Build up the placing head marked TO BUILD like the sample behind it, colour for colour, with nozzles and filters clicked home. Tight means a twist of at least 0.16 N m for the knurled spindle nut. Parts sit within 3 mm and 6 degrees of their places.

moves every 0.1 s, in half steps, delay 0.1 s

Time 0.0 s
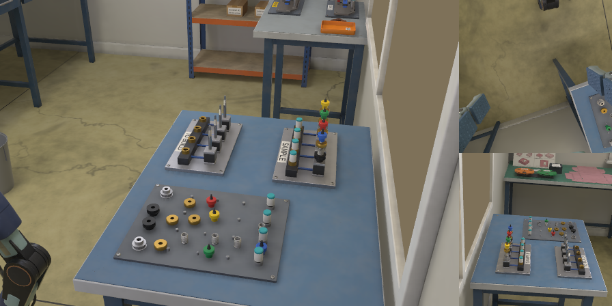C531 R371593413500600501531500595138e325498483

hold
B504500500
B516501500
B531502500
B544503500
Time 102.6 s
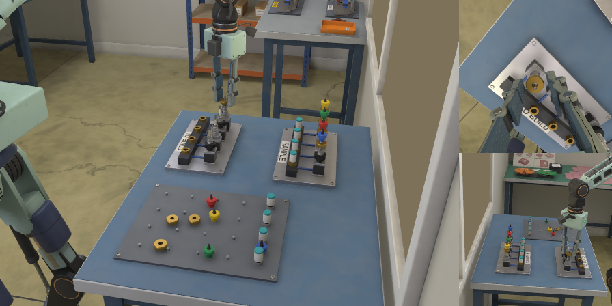C531 R496646565500600500581500442035e419541541

R500500500500390500500
R501500499500392500500
R500500500500394500500
R500500500500392500500
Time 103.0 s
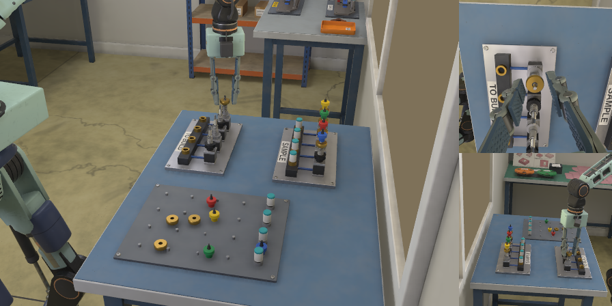C531 R496646565500600500598500520035e422539536

R500500500500390500500
R500500500500392500500
R500500500500394500500
R500500500500392500500
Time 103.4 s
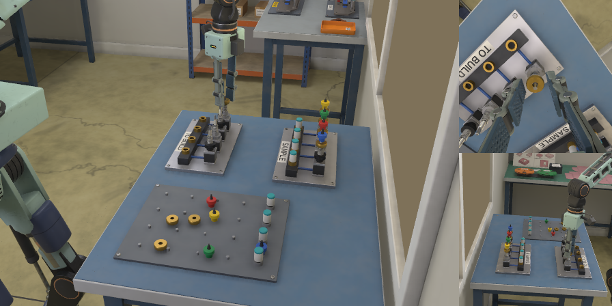C531 R495646565500600500552500586035e425538531

R500500500500392500500
R500500500500394500500
R500500500500392500500
R500500500500392500500
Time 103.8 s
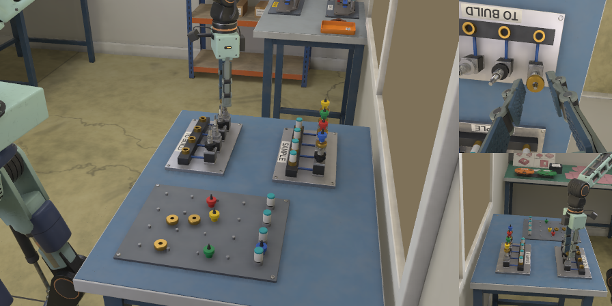C531 R495646565500600500472500596035e428538525

R500500500500394500500
R500500500499392499500
R500500500500394500500
R500500500500394500500
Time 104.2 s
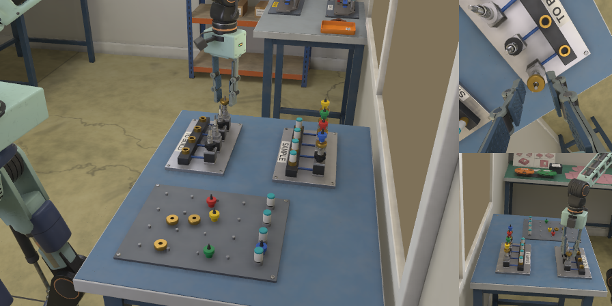C531 R495646565500600500411500545035e431538520

R501500499500392500500
R499500499500392500500
R500502500500392500500
R499500501499392499500
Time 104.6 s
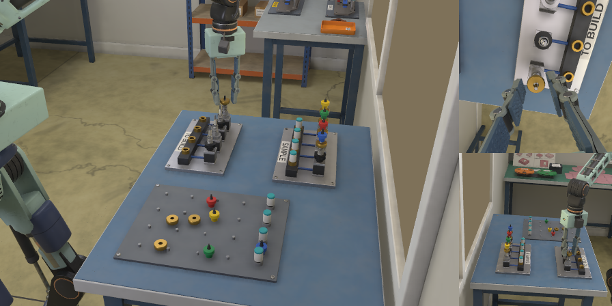C531 R495646565500600500406500465035e434540514

R500500500499392499500
R500500500500392500500
R500502500500394500500
R500500500500392500500
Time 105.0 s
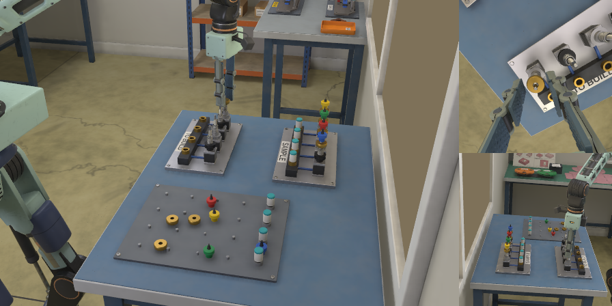C531 R496646565500600500462500408035e437542510

R500500500500392500500
R500500500500392500500
R500500500500398500500
R500500500500432500500
